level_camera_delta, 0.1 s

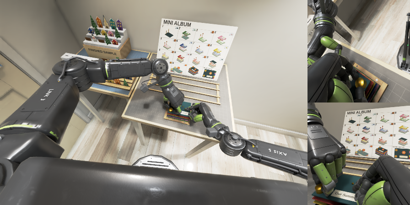R 163 485 273, -62 66 44, 25 -37 90, 0, tips 21 44 80, 17 50 125, 6 44 74, -10 40 66, -22 39 60. L 86 492 283, 1 100 0, -73 0 68, 5, tips 19 -34 105, 18 -64 107, 6 -43 68, -10 -40 60, -21 -40 55. Base. Head 5 57. Camera 548, 0 83 55, 100 0 0

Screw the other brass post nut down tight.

R501503501499500500500t500500500i498505501m500500500r500500500l500500500 L500501499500521500495t500490495i502512494m500500497r500500499l500500499 B500500500
